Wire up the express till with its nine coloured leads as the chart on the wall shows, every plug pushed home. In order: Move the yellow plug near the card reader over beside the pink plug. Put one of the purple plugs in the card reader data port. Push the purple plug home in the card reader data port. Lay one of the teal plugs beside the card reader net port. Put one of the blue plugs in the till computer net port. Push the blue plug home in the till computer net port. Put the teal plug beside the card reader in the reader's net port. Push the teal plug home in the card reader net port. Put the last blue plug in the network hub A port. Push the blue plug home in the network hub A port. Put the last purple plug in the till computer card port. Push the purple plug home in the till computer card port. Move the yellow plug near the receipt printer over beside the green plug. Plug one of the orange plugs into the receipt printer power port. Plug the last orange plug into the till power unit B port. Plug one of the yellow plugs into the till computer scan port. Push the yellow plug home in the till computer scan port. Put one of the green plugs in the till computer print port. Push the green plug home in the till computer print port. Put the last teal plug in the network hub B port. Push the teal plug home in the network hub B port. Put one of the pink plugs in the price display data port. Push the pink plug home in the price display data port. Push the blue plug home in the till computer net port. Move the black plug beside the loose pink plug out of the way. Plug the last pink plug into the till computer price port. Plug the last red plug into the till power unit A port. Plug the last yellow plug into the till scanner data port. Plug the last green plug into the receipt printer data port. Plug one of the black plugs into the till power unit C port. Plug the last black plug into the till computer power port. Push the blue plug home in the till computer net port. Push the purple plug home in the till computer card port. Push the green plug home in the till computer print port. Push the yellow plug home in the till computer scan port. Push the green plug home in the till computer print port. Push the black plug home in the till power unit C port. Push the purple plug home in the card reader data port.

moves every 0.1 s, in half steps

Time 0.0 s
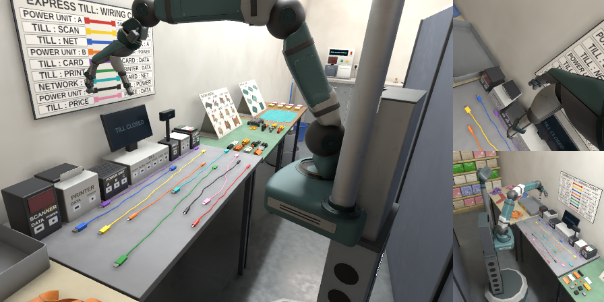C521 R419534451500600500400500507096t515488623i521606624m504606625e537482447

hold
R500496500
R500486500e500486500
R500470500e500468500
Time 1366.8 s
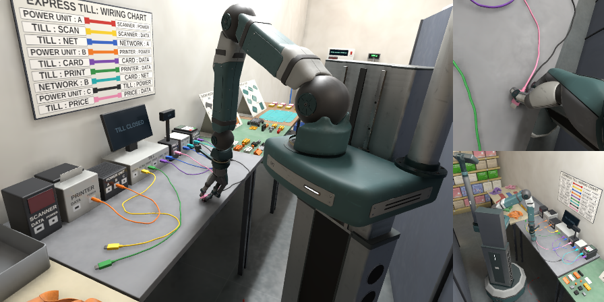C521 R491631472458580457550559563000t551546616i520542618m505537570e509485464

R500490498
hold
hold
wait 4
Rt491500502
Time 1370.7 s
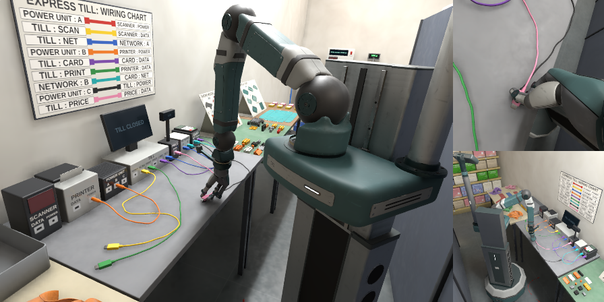C521 R492632471458580458550559563000t551545616i520541618m505537570e509485464

Rt497502500
hold
hold
R500498500
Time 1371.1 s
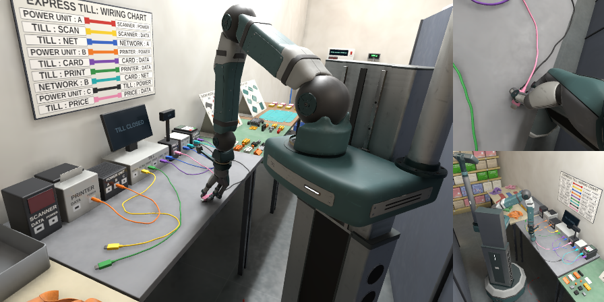C521 R492632471458580458550559563000t551545616i520542618m505537570e509485464

R500494500
R500490498
R500488498
hold
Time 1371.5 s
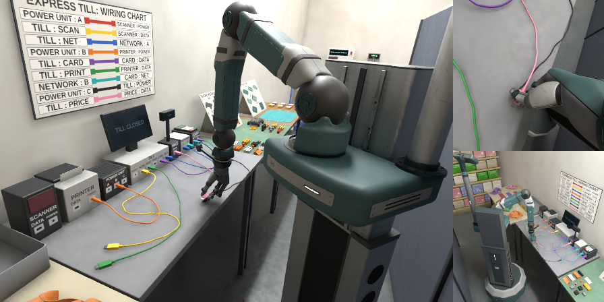C521 R492630471458580457550559563000t551545616i520544619m505537570e509484464

hold
hold
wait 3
Rt494501501
hold
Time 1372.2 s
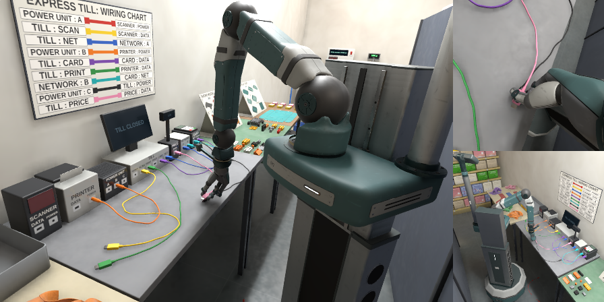C521 R492630471459580457550559563000t550545616i520544620m505537570e509484463

hold
hold
Rt495502501
hold
hold
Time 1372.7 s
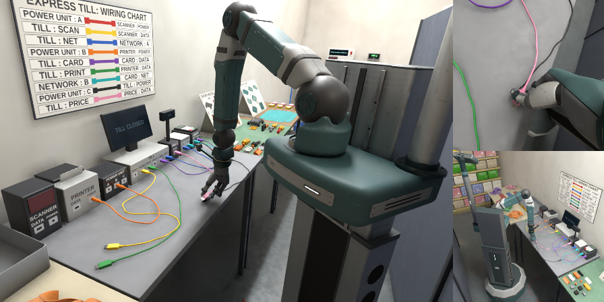C521 R492630471459580457550559563000t549545616i520545620m505537570e509484463

hold
hold
R495484512498504499500
R488468526495508495500
R478464534493512496500
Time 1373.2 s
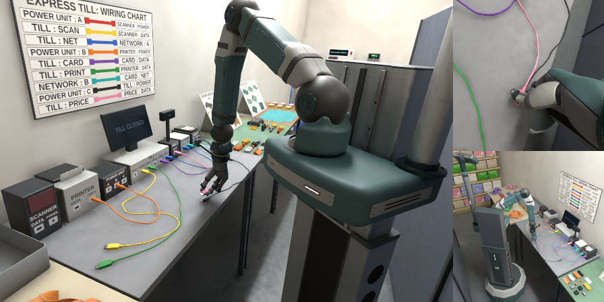C521 R491627474458580457553560560000t549545616i520545620m505537570e511481463

R468470539495514497500
R463476540498518499500
R461480541500522500500
R459482541500526500500
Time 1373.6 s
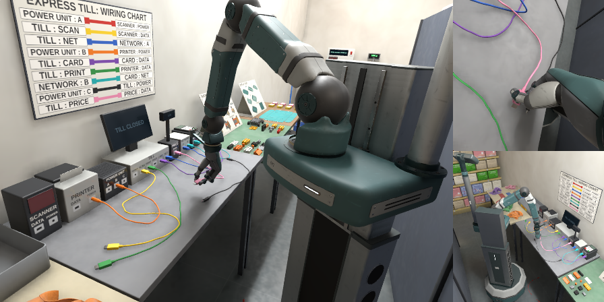C521 R483621482454580461561560551000t549545616i520545620m505537570e511479461

R458486539500530500500
R458490539500532500500
R457492542500534500500
R456494540500536500500
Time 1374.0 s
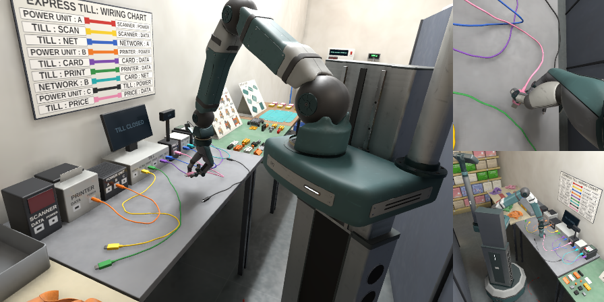C521 R473619493446580475573560533000t549545616i520545620m505537570e509481461

R458494537500536500500
R456494538500538502500
R456496540500540502500
R456498538500540500500
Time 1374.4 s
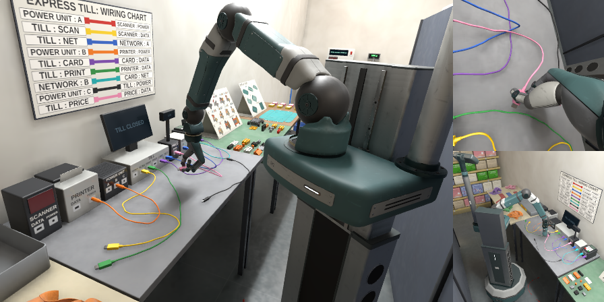C521 R463618502441580492579560511000t549545616i520545620m505537570e506485462

R457498535500538500500
R457498533500538500500
R456500532500540502500
R456500532502540501500
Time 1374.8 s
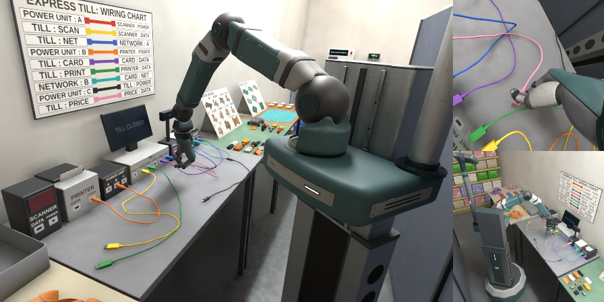C521 R455617509440580507580560490000t549545616i520545620m505537570e502491462

R454502532500540500500
R452502533500538500500
R449504533500536500500
R448506532500534502500
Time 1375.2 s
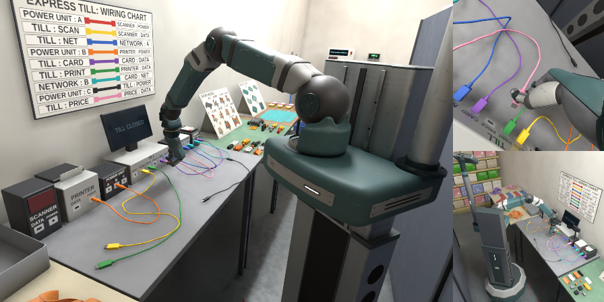C521 R444618518446580525573560466000t549545616i520545620m505537570e498500463

R451510529500530502500
R458518523500522500500
R466526519500514500500
R474530513500508502500
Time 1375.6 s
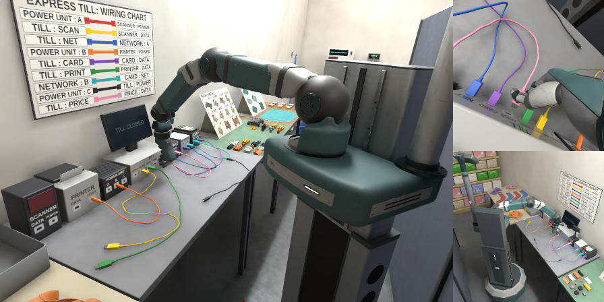C521 R435623523450580533567559455000t549545617i520545620m505537570e494514464

R482528509
R491518504
R498506500
hold
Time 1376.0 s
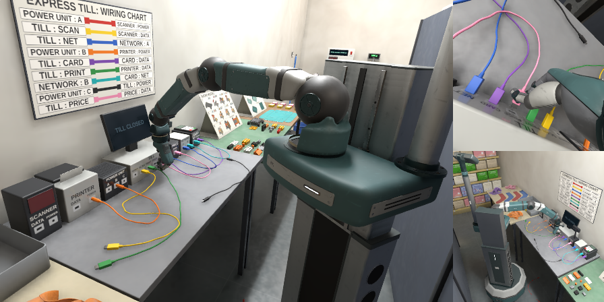C521 R433626524450580534566560455000t549545617i520545620m505537570e493520464

hold
hold
R500500500500498500500
hold
R500500500500500500500
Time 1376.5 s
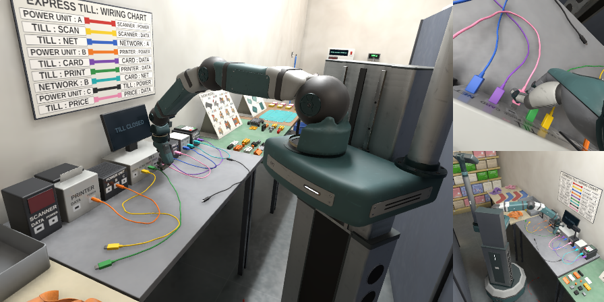C521 R433626524450580533567560456000t549545617i520545620m505537570e493520464

hold
hold
Rt490502502
hold
hold
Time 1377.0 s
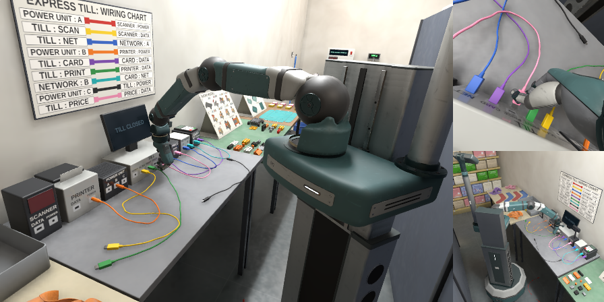C521 R433626524450580533567560456000t548545617i520546620m505537570e493520464

Rt492503501
Ri500497498
hold
hold
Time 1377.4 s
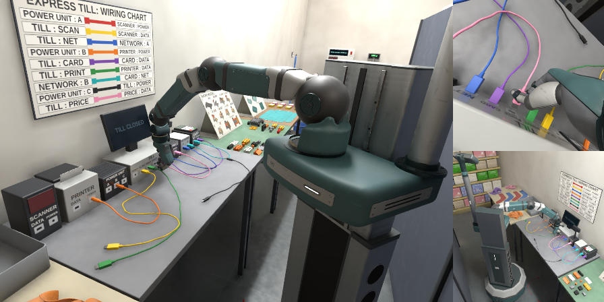C521 R433626524450580533567560456000t548545617i520546620m505537570e493520464

hold
hold
R496496501
R491492504500498500500
R491494504
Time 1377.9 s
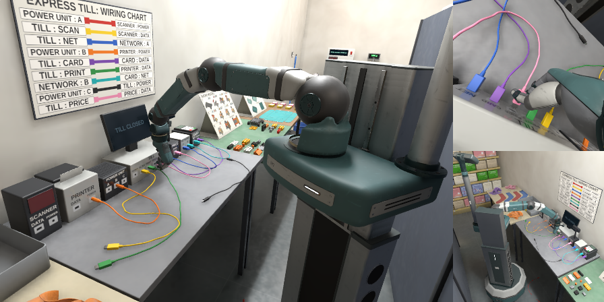C521 R432625524450580533567560456000t548545617i520546620m505537570e493521464

R493498504
hold
R498500500
R498498500
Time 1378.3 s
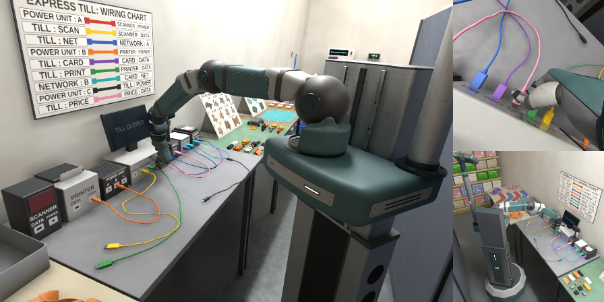C521 R432625525450580533567560456000t548545617i520546620m505537570e493522464

hold
R496500501
hold
hold
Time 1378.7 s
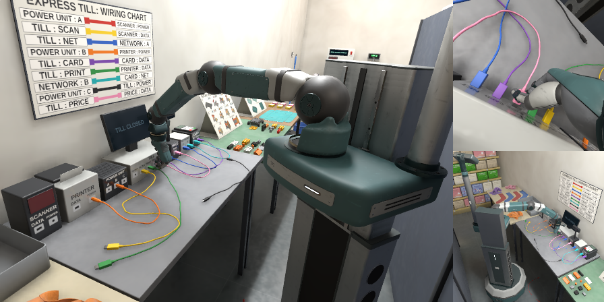C521 R431625525450580533567560456000t548546617i520547620m505537570e493523464

hold
hold
R496498501
hold
R496500501
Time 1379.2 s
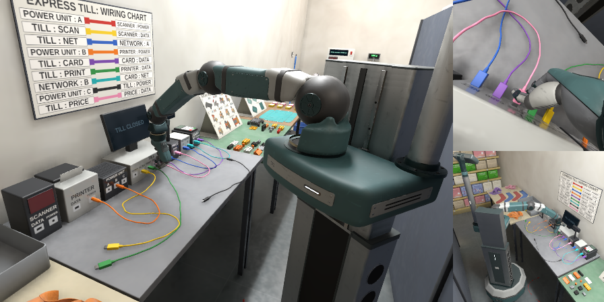C521 R431624525450580533567560456000t548546617i520547621m505537570e493523464

hold
hold
R498502500
hold
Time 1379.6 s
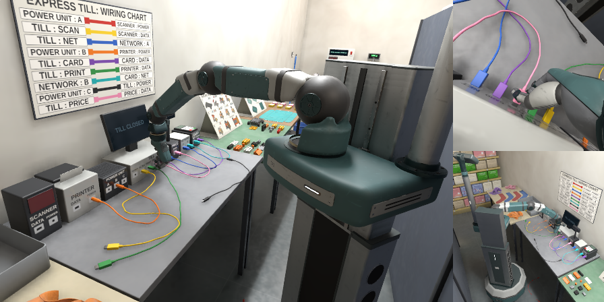C521 R431625525450580533567560456000t548547616i520547621m505537570e493523464

hold
R498502500
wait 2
R498502500
hold
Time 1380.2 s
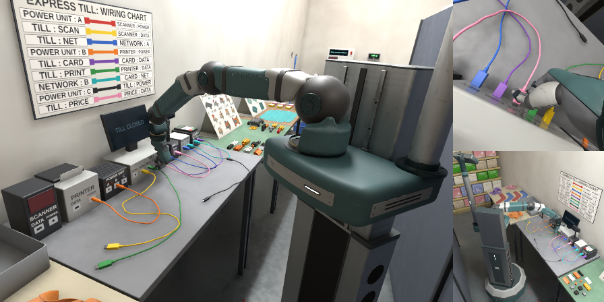C521 R431625525450580533567560456000t548547616i520547621m505537570e493523464

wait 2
Ri500495497
Ri500493496
Ri500492495
Ri499491495
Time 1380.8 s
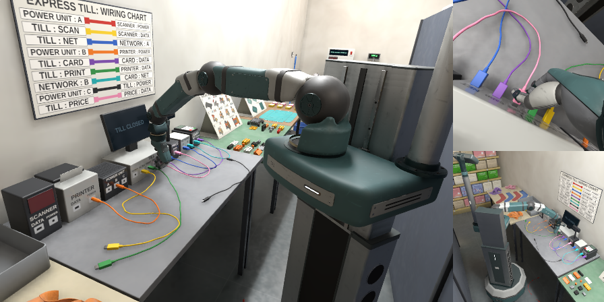C521 R431625525450580533567560456000t549546617i521546620m505537570e493523464

Ri498490495
R497500503
Ri498500500
Ri501505503
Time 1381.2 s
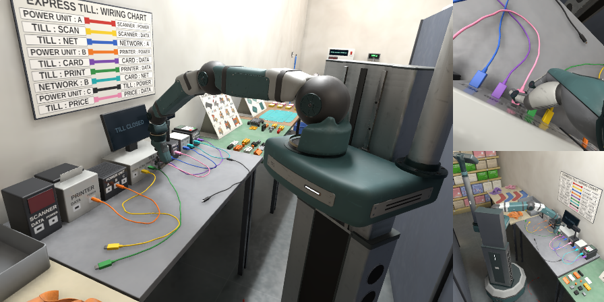C521 R431625525450580533567560456000t551542617i520537615m505537570e493523464

Ri504515507
Ri502521509
Ri501523510
Ri497518506
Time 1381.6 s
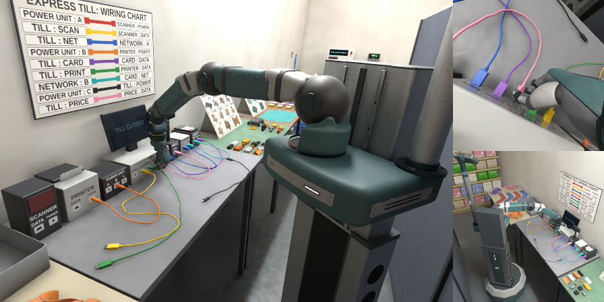C521 R430625525450580533567560456000t543547618i522557624m505537570e493524464

Ri498484493
Rt498500500
R502500500t499500500i500484493
Ri499497499
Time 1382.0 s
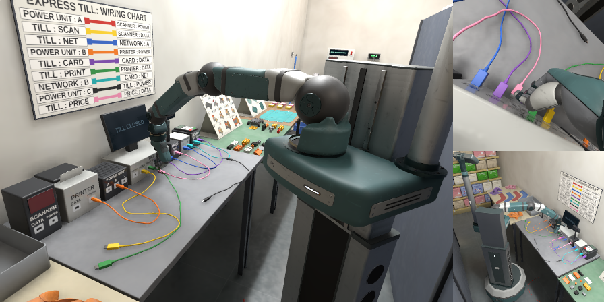C521 R431625525450580533567560456000t539548618i521543618m505537570e493524464

Ri500502501
hold
hold
R508488498500494500500
R514476497500488500500
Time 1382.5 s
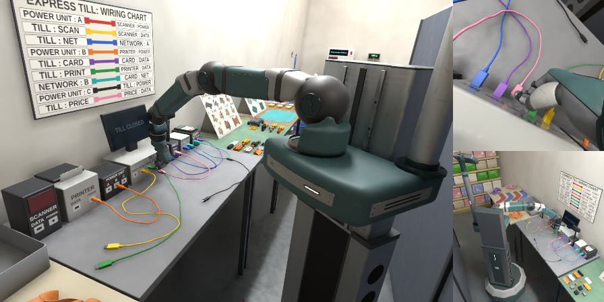C521 R431625525450580533567560457000t539548618i521545619m505537570e493522464

R516470496500486500500
R515474494500488500500
R509484496500492500500
R504494499
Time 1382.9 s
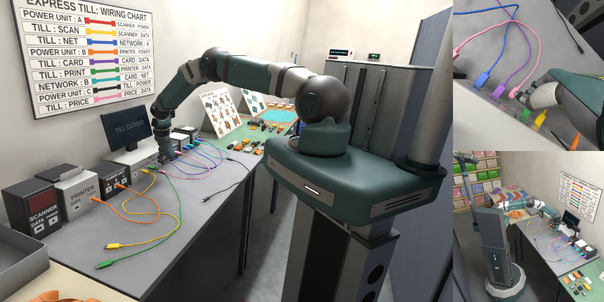C521 R434619524446580528571560464000t539548618i521545619m505537570e494513464

hold
hold
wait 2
Rt504504498i499494494
Rt510505496
